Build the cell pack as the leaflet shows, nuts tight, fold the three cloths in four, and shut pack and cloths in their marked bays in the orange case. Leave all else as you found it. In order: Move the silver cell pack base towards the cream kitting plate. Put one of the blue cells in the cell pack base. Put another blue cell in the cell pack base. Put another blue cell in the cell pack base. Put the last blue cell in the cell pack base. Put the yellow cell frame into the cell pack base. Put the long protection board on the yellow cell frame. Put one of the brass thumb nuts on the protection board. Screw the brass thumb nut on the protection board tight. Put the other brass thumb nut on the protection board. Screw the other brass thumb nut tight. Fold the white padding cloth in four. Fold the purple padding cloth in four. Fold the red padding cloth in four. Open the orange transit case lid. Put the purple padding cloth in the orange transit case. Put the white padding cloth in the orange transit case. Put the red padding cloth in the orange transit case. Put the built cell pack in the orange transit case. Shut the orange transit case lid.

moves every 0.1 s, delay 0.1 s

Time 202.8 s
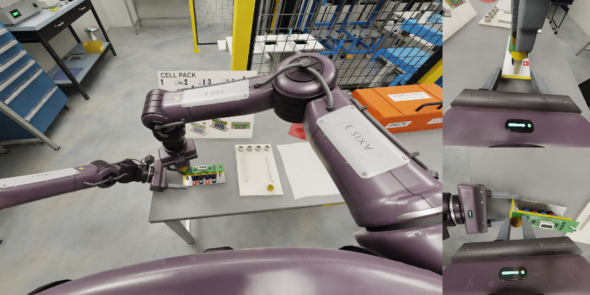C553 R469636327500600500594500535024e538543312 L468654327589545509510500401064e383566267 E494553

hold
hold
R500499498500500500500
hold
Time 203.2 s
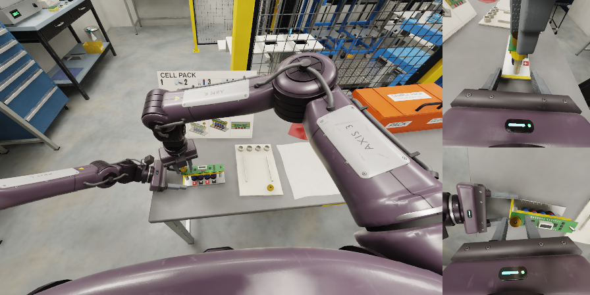C553 R469636327500600500594500535037e538542312 L468654327589545509510500401064e383566267 E494553

R501499499
hold
hold
hold
R501499499500489500500
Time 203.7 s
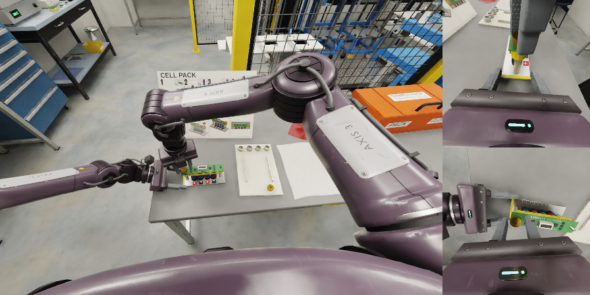C553 R469636327500600500594500535037e538542312 L468654327589545509510500401064e383566267 E494553

R501499499500477500500
R501499498500465500500e495490497
R501499498500455500500
R501499499500451500500e494485495
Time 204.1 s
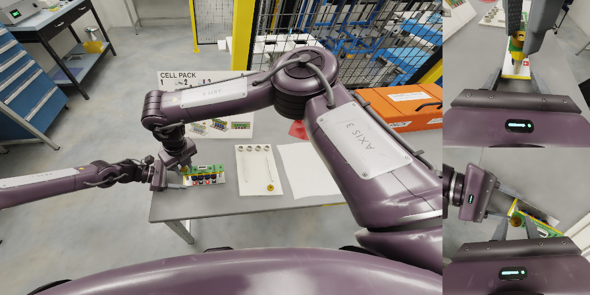C553 R469636326500600500565500576037e537538311 L468654327589545509510500401064e383566267 E494553

R501500499500450500500
R501499499500450500500
R502499499500450501500e493486494
R502499499500450501500
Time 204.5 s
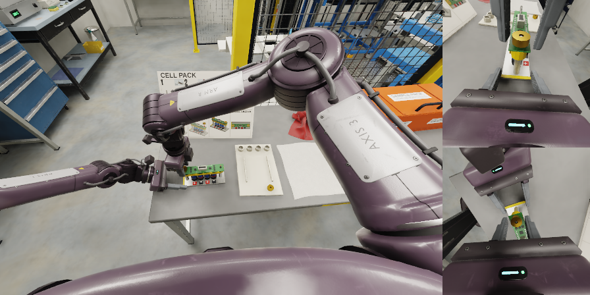C553 R469636327500600500503500600037e535534310 L468654327589545509510500401064e383566267 E494553

R501499499501450500500e494492495
R501499499501450500500e496499498
R501499499500450500500e498500499
R501499499500451500500e498502500
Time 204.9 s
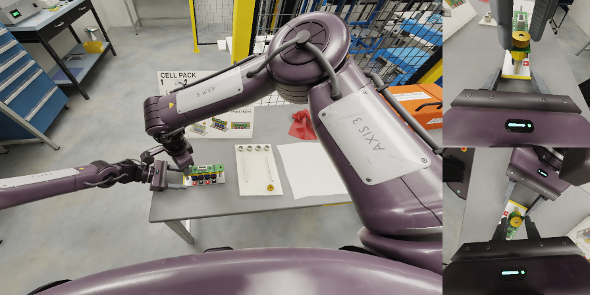C553 R469635327500600500433500574037e533529308 L468654327589545509510500401064e383566267 E494553

R501500499500450500500e498502500
R502500499500450500500e498502500
R502499499500450500500e498500499
R501499498500450500500e499502500
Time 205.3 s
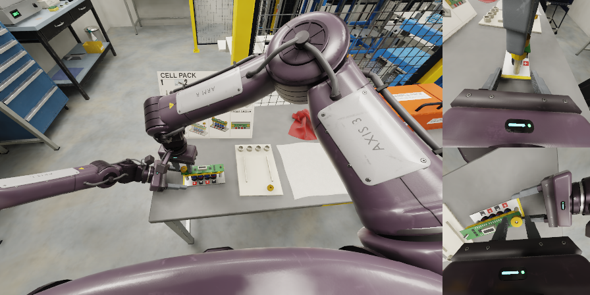C553 R469636327500600500400500507037e533529308 L468654327589545509510500401064e383566267 E494553

R501499498500450500500e499504501
R501499499500450501500e499501500
R501499499500450501500e498501500
R501499499500450500500e498503500
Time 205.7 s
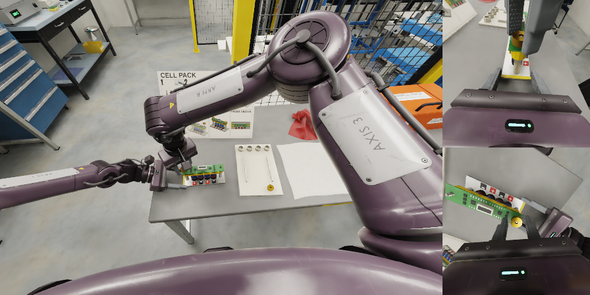C553 R469636326500600500424500435037e533529308 L468654327589545509510500401064e383566267 E494553

R501499499500451500500e498503500
R501500499500450500500e497500499
R502499499500450500500e497500499
R502499499500450500500e498502500
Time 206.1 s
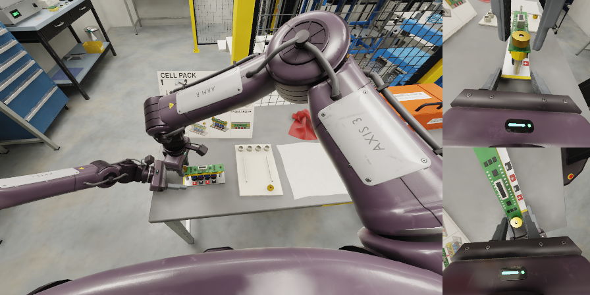C553 R469636327500600500490500401037e533529307 L468654327589545509510500401064e383566267 E494553

R501499499500450500500e498502500
R501499499500450500500e498500499
R501500498500450500500e499502500
R501499499500450500500
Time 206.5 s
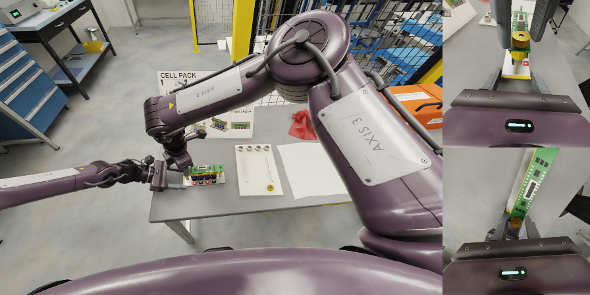C553 R469636327500600500562500422037e533528307 L468654327589545509510500401064e383566267 E494553

R501499499500452500500
R501499499500461500500
R501499499500472500500
R502499499500485500500
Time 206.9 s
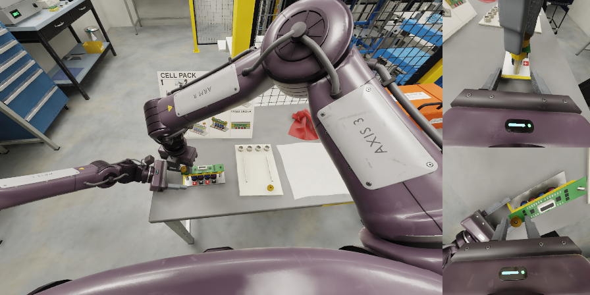C553 R469636327501600500597499475037e531525305 L468654327589545509510500401064e383566267 E494553

hold
hold
hold
R501500499500500501464
hold
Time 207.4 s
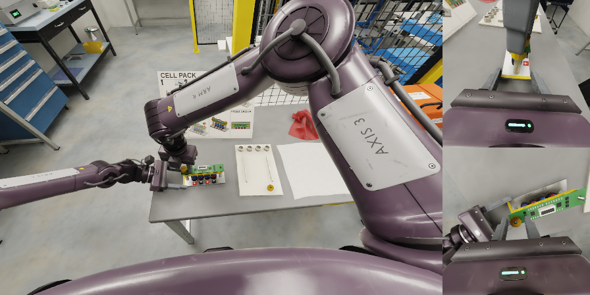C553 R469636327500600500599500483037e530524304 L468654327589545509510500401064e383566267 E494553

R501499498500500500500
hold
R501499499
hold
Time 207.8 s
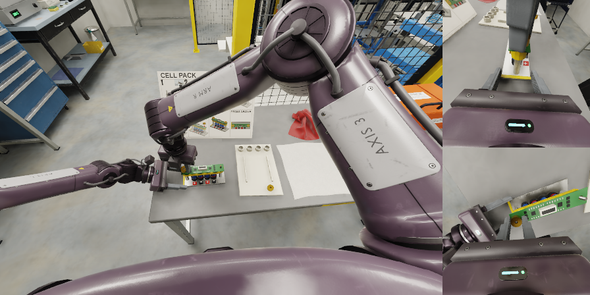C553 R469636326500600500599500483024e530524304 L468654327589545509510500401064e383566267 E494553

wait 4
R502499499500509500500
R502499499500519500500
R502499499500530500500
R502499499500538500500
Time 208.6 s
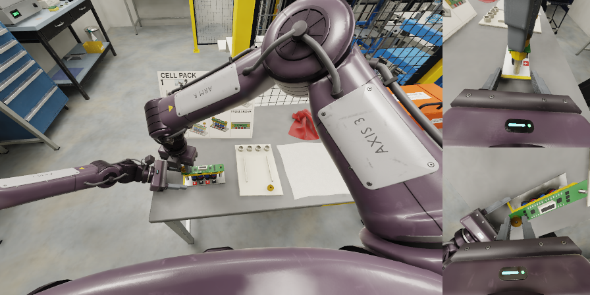C553 R469636326500600500593500464024e532526306 L468654327589545509510500401064e383566267 E494553

R502499499500541500500
R502499499500542500500
R502499499500542500500
R502499499500542500500
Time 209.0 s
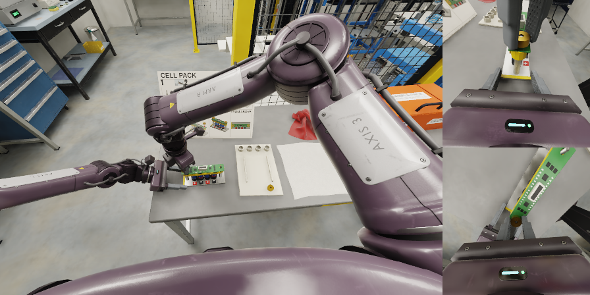C553 R469636326500600500555500416024e534532309 L468654327589545509510500401064e383566267 E494553

R502499499500542500500
R502499499500542500500
R502499499500542500500
R502499499500540500500
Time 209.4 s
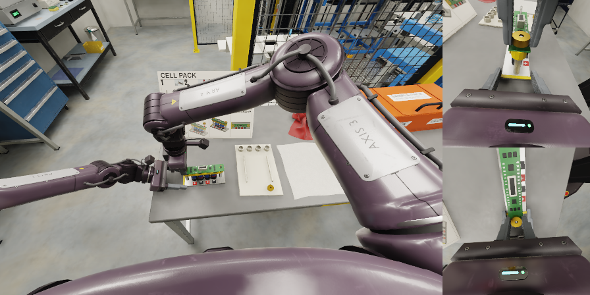C553 R469636326500600500502500400024e536536311 L468654327589545509510500401064e383566267 E494553

R502499499500533500500
R502499499500524500500
R502499499500513500500
hold
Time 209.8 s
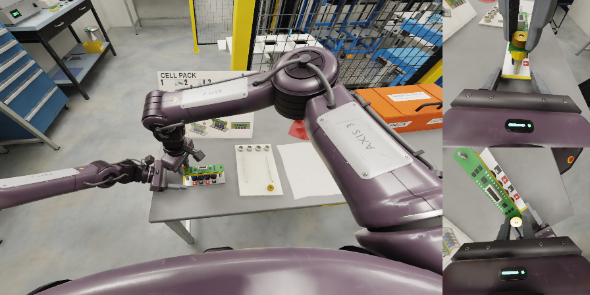C553 R469636327500600500454500411024e538540312 L468654326589545509510500401064e383566267 E494553

hold
R502499499500509500500
R502499499500519500500e497500499
R502499499500529500500
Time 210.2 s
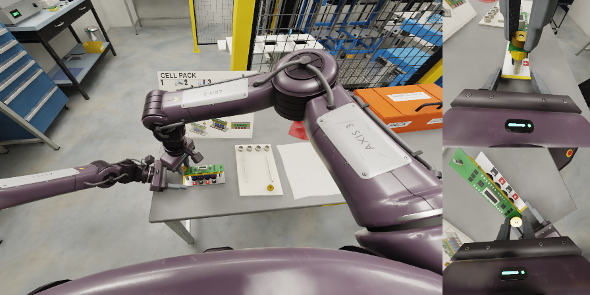C553 R469636327500600500446500416024e538541312 L468654327589545509510500401064e383566267 E494553

R502499499500538500500e498504500
R502499499500542500500e497499499
R502499499500541500500
R502499498500541499500e497500499
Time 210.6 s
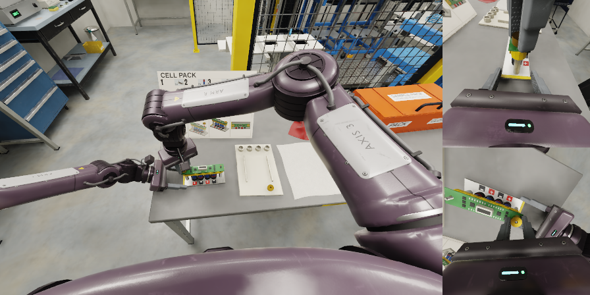C553 R469636327499600500407499462024e538542312 L468654327589545509510500401064e383566267 E494553

R502499499500542499500
R502499499500542500500e497499499
R502499499500542500500
R502499499500541500500e497499499
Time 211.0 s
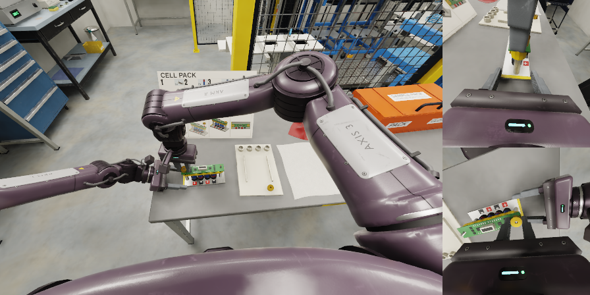C553 R469636327500600500402500518024e538541312 L468654327589545509510500401064e383566267 E494553

R502499499500540500500
R502499499500532500500e496501499
R502499499500523499500e495497498
R502499499500512500500
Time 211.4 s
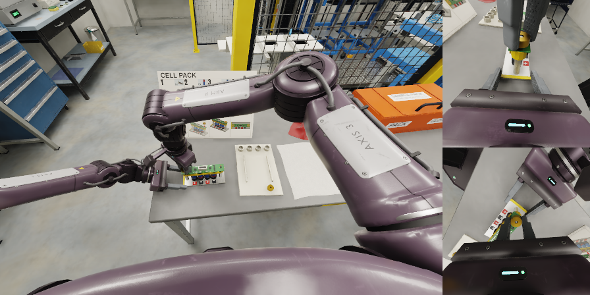C553 R469636327500600500430500571024e538541312 L468654327589545509510500401064e383566267 E494553

R502499499500504500500
hold
hold
R502499499500508499500
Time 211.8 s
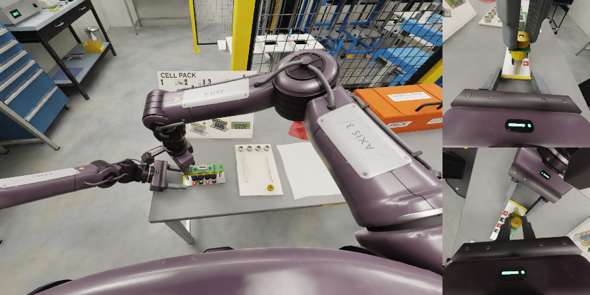C553 R469636327499600500436500576024e538541312 L468654327589545509510500401064e383566267 E494553

R502499499500519499500
R502499499500529500500e497499499
R502498499500537500500e498497499
R502498499500541500500e497499499
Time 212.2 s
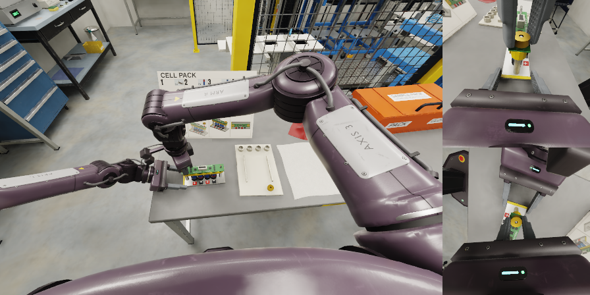C553 R469636327500600500465500594024e538542312 L468654327589545509510500401064e383565267 E494553

R501499499500542500500e496501499
R501499499500541500500e497499499
R501499499500541500500e497500499
R502499499500541500500e497499499
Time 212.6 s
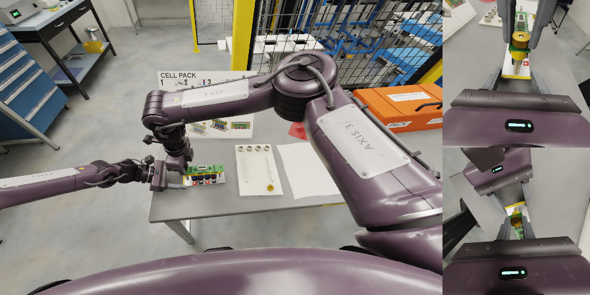C553 R469636327500600500520500598024e538541312 L468654327589545509510500401064e383566267 E494553

R502498499500542500500
R502498499500542500500e500508501
R502499499500540500500
R502499499500532500500e497500499
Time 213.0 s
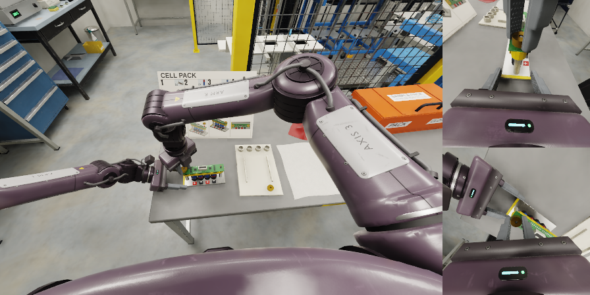C553 R469636326500600500575500566024e538543312 L468654327589545509510500401064e383566267 E494553

R502498499500523500500
R502498499500513500500
hold
hold
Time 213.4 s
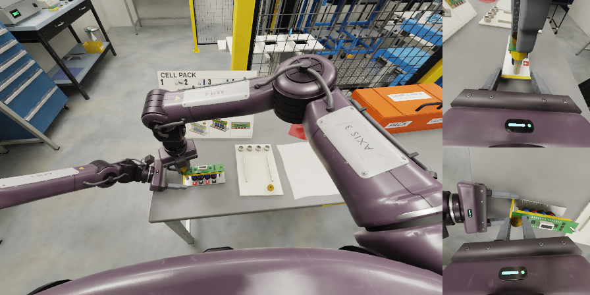C553 R469636326500600500594500535024e539543313 L468654327589546509510500401064e383565267 E494553

R502499499500500500513
hold
hold
hold
hold
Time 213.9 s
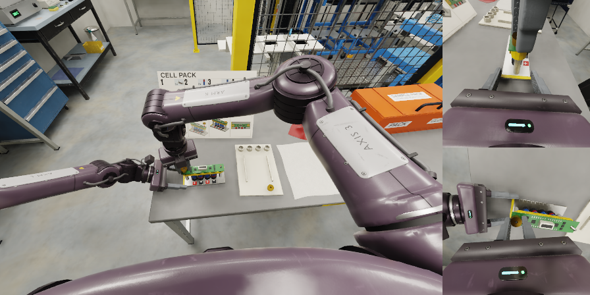C553 R469636327500600500594500534035e539543313 L468654327589545509510500401064e383566267 E494553

R501499499500499500500
R500499499e494497498
hold
hold
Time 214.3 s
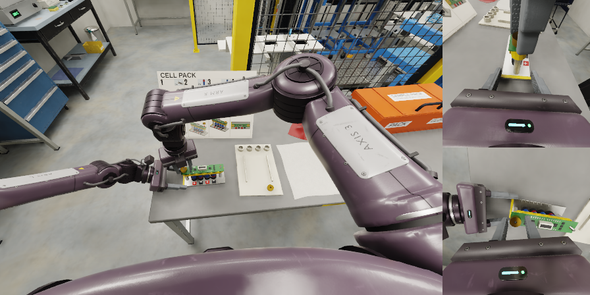C553 R469636327500600500594500535037e538543312 L468654326589545509510500401064e383566267 E494553

hold
R502499499500489500500
R502499499500477500500
R501499498500465500500
